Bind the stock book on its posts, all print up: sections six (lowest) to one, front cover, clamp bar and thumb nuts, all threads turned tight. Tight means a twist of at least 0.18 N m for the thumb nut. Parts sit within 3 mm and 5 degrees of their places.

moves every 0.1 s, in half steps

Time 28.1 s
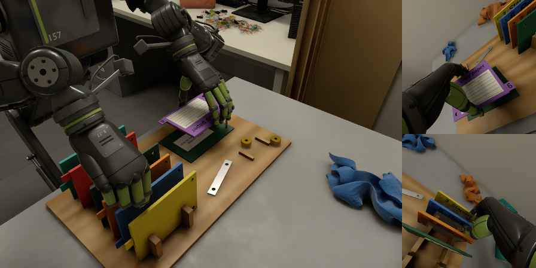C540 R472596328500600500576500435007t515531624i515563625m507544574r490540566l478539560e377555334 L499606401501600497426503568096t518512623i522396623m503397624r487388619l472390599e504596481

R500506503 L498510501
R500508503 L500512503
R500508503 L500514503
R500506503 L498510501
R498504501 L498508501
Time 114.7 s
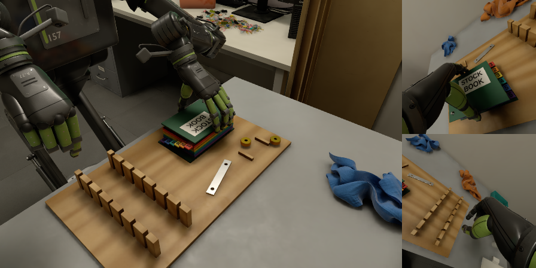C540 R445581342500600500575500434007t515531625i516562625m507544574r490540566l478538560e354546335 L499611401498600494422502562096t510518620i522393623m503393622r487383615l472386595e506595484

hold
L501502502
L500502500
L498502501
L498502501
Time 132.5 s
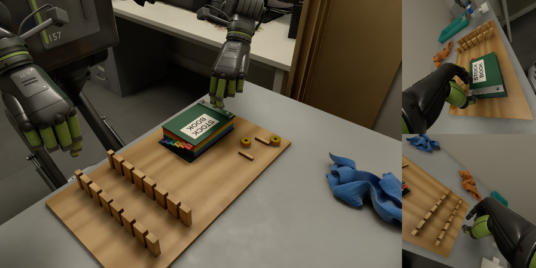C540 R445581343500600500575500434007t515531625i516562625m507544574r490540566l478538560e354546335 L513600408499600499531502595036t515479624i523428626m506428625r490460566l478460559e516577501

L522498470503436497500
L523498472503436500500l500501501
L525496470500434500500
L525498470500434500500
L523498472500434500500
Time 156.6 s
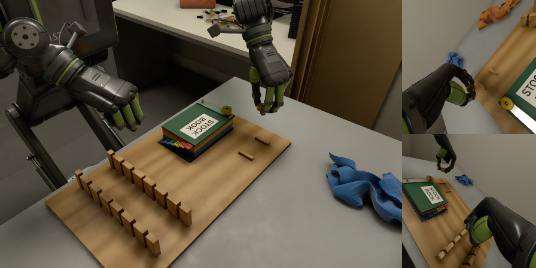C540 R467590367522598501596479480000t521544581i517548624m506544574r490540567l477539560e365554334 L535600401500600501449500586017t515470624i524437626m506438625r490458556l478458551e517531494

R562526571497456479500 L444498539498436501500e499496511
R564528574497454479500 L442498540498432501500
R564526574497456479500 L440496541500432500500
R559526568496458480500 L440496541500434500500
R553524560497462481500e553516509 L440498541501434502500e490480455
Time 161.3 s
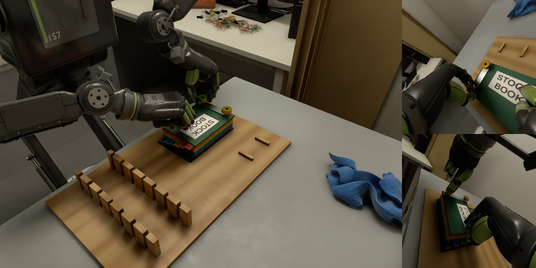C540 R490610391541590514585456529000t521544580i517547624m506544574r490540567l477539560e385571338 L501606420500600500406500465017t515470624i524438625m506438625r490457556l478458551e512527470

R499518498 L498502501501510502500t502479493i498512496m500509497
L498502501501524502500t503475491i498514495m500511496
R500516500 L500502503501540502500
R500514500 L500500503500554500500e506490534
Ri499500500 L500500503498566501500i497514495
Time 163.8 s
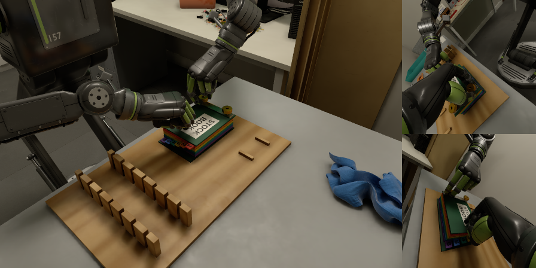C540 R489610391541590514585457529000t521544580i517549625m506544574r490540567l477539560e385571338 L501606420500600500588500548016t515469624i524438625m507438625r490457556l478458551e520547503

L500502500500578500500e503508428
L498502501502578499500
L500502503502578499500
Ri499500500 L500502503502578499500e492498427
L500502503503578500500e489490430
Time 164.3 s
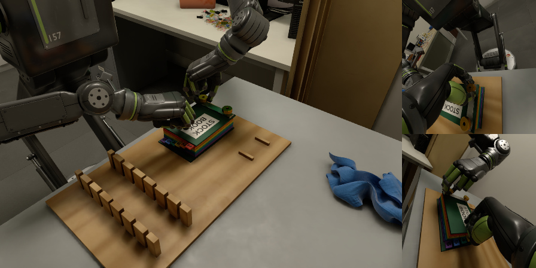C540 R490610391541590514585456529000t521544580i517549625m506544574r490540567l477539560e385571338 L501606420500600499598500479016t515470624i524438625m507438625r490457556l478458551e519548485

L500502503502576499500e487490434
Ri500499499 L500502500502570499500
L498502501502562499500
Ri500498499 L500502503500548500500e491496468
L500502503500534500500
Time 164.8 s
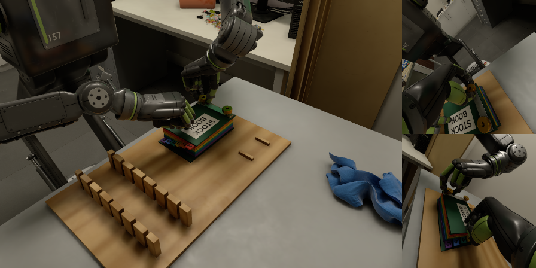C540 R490610391541590514585456529000t521544580i517550625m506544574r490540567l477539560e385571338 L502606420499600500572500431016t514470624i524439625m507438625r490457556l478458551e516547473

L498502501502518499500
Ri500497499 Lt503475491m499511495
hold
Ri500496499
L498498501500500500500
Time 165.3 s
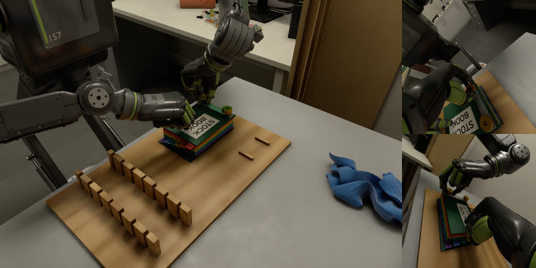C540 R490610391541590514585456529000t521544580i517549625m506544574r490540567l477539560e385571338 L501606420499600500568501427016t515470624i524439625m506438625r490457556l478458551e516546471

Ri500499500
Ri500496499
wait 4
Ri501496499
hold
Ri501496498 L498500501500498500500t502487496i499507498m500506498
L500502503499494498500t500501500i500501500m500501500
Ri500497499 L500502503499486498500t500502500i500498500m500498500
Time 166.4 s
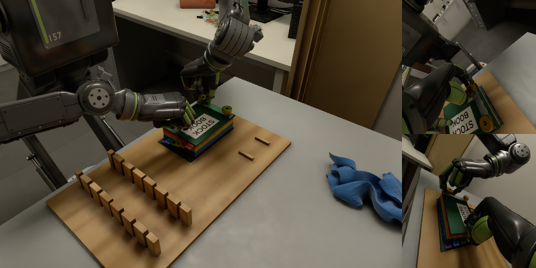C540 R490610391541590514585456529000t521544580i518547624m506544574r490540567l477539560e385571338 L501606420500600500569500428018t515471624i524438625m506438625r490457556l478458551e516546471

Ri500496499 L501498502500476500500t500504500i500496500m500496500
Ri500497499 L501498502500464500500t501509500i500489500m500489500r500501502l500501501
Ri500497499 L500498500500448500500t501509500i500489500m500488500r500504503l500500503
L500498500500434500500t501505500i500493500m500492500r500501505l500501504e511500546
L501498502500422500500t500501500m500498500r500501504l501503504
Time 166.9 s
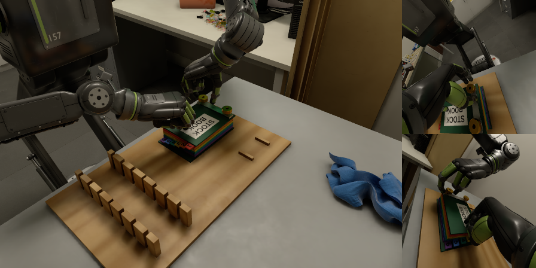C540 R490610391541590514585456529000t521544580i517548625m506544574r490540567l477539560e385571338 L501606420500600500592500461039t515481625i524427625m506426625r490460559l478459554e518547479

L501498502500416500500r500498505l501502505e511496570
L500498500498414501500r500501505
L500496500498414501500r500501504
L500496500500414500500l500500502e500492579
L500496500500414500500r500500501
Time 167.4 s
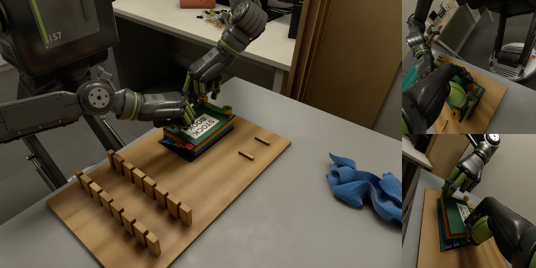C540 R490610391541590514585456529000t521544580i517548624m506544574r490540567l477539560e385571338 L502606420500600501593499538038t515480625i524427625m506427625r490460565l479461559e520546499

Ri500497499 L500498500498414501500e492482573
L500498500497414500500
L498496501500416500500
L497496500500422500500e488462537
L499498498500430500500
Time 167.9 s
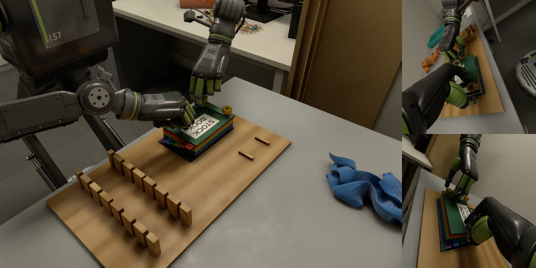C540 R490610391541590514585456529000t521544580i517548624m506544574r490540567l477539560e385571338 L502606421501600501540499592038t515480625i524427625m506427625r490460566l478461560e517540514

L499498498498436501500
L497498500498436501500e496496511
L497498500500434500500e504524510
L500500500500432500500e506536495
L502498499500424500500
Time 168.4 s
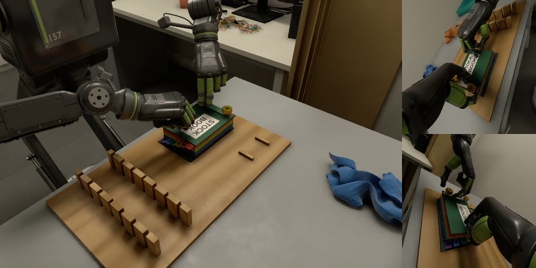C540 R490610391541590514585456529000t521544580i517548625m506544574r490540567l477539560e385571338 L502606421500600501481499598038t515480625i524427625m506427625r490460566l478461560e517540516

L500498497500416500500
L499496496500412500500
L500498497500412500500
L499500498500412500500
L499500498500412500500e502496405
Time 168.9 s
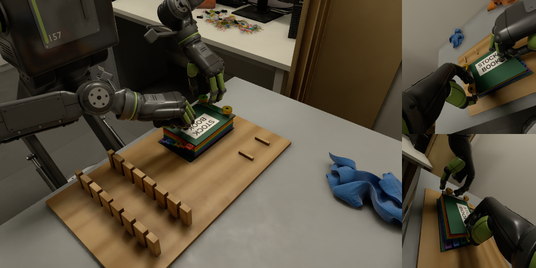C540 R490610391541590514585456529000t521544580i517548625m506544574r490540567l477539560e385571338 L502606420500600500417500555038t515480625i524427625m506427625r490460566l478461560e520542499

L499500498500414500500
L500498500503414500500e492496412
L498500501503422500500e486478420
L497498500503432500500e481458432
L499498498500448500500e481456450
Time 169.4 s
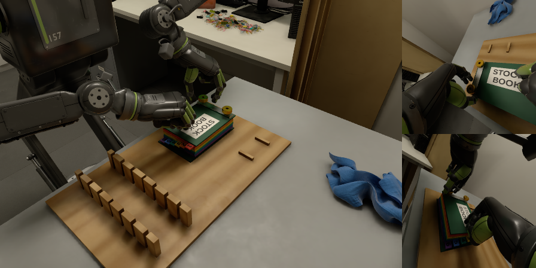C540 R490610391541590514585456529000t521544580i517548625m506544574r490540567l477539560e385571338 L502606420500600500401500485038t515480625i524427625m506427625r490460566l478461560e517538477

L500498500500464500500e484468466
L500498503500480500500
hold
hold
hold
L501500502t500494500i499505500m500505500
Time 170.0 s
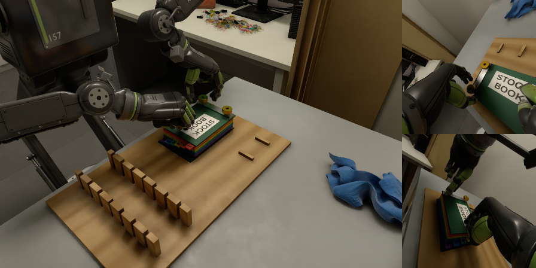C540 R490610391541590514585456529000t521544580i517548625m506544574r490540567l477539560e385571338 L502606420500600500405500468038t515480625i524427625m506427625r490460566l478461560e515534473

L503500503501500502500
Lt500494500i500505500m500505500
Ri500497498 Lt500495500i500505500m500505500
Lt500500499i500505500m500505500
Li500505500m500505500
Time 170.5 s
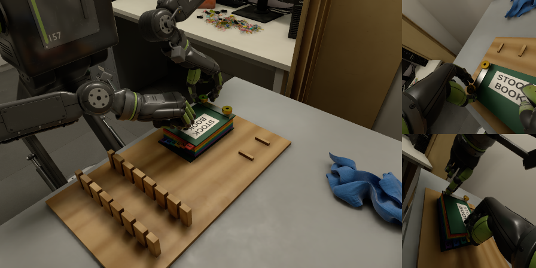C540 R490610391541590514585456529000t521544580i517547624m506544574r490540567l477539560e385571338 L502606420500600500405500468025t515475625i524435625m506434625r490460566l478461560e515534473

R497514500 Li500505500m500505500
Ri500498499 L500498500500502500500i500505500m500505500
L498498501500512500500t500500501i500505500m500505500
Ri500499499 L498498501500524500500i500505500m500505500
L498498501500538500500i500505500m500500499
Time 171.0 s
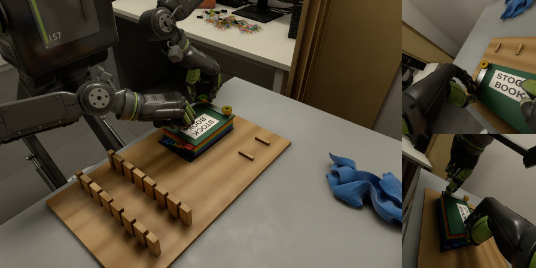C540 R490610391541590514585456529000t521544581i517546624m506544574r490540567l477539560e385571338 L502606420500600501403500477021t515477625i524441626m506441626r490460566l478461560e515534475

Ri500500499 L498498501500552500500t500490498i499504499m500504498r500500499l501500499e507490539
Ri500501500 L498498501500564500500t501480494i498508496m499508496r500500497l501500497
L498500501500572500500t502473491i497513494m499512494
Ri499502500 L498498501497576500500t502475492m499511495r500500497e509498577
Ri499502500 L500498503497578500500t501475492i497516494m500512495r500500497l501500497
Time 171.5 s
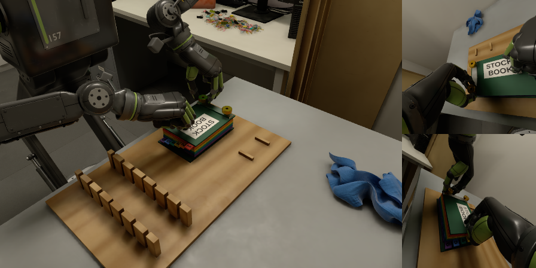C540 R490610391541590514585456529000t521544581i517547624m506544574r490540567l477539560e385571338 L502606420500600501406500535016t516473624i524441626m506443624r490460563l479461557e518532490

Ri499503500 L498498504500576500500
Ri499504500 L500496506500576500500r500500497e498506586
Ri499504501 L500498506498576501500r500500497l500500498
Ri499505501 L500498506498576501500
Ri499505501 L500498506500576500500e489496552
